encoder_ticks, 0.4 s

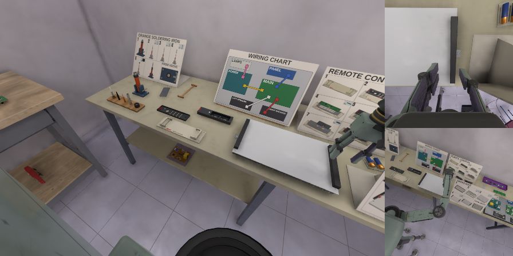R joints 70 101 -80 83 100 -101 15, 729 -263 118, 0 -1 -100, -1 -100 1, 47. Torso joints 594. Base. Camera 228 39 527, 63 34 -70, 48 -88 0
2843,3199,1139,2991,3183,895,2221,47,594,0,0,2048

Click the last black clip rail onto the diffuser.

2967,3230,1203,3213,3270,886,2341,70,594,0,0,2048
